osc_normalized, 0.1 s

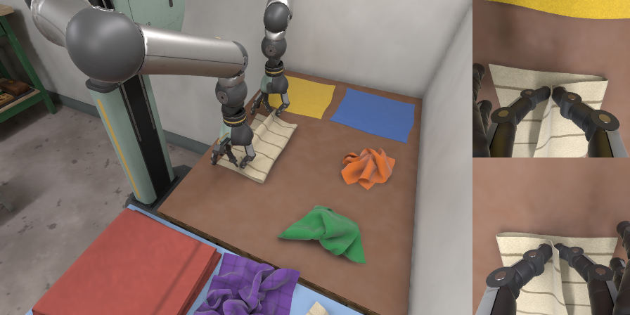R 466 -142 846, 10 -1 -100, -100 0 -10, 0, tips 0 -7 146, 23 78 145, 0 9 148, -23 77 145. L 464 141 846, 10 1 -99, 99 1 10, 0, tips 0 9 146, 23 -78 145, 0 -7 148, -23 -78 145. Base. Camera 726 -655 1429, -34 63 -70, 89 45 -2

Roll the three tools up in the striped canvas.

[-0.004, 0.001, -0.009, 0.001, -0.029, 0.002, 1.00, 0.000, 0.000, 0.000, 0.000, 0.000, 0.000, 0.000, 0.000, 0.000, 0.000, 0.000, 0.000, 0.000, -0.001, -0.010, 0.002, -0.034, 0.012, 1.00, 0.000, 0.000, 0.000, 0.000, 0.000, 0.000, 0.000, 0.000, 0.000, 0.000, 0.000, 0.000, 0.000, 0.000, 0.000]
